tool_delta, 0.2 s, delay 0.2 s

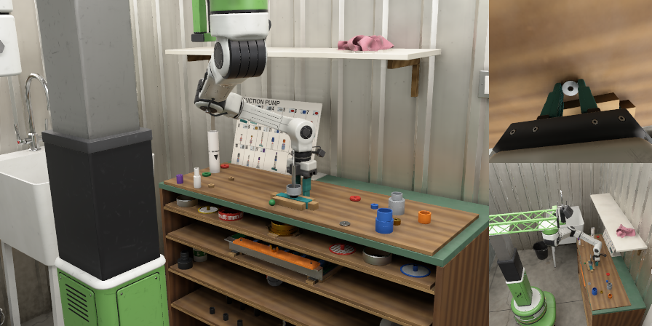R 179 581 1734, 0 100 0, 71 0 -70, 30. Base. Camera 607, -1 26 97, 100 3 0

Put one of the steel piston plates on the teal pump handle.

R496485433500500482470 B500500500
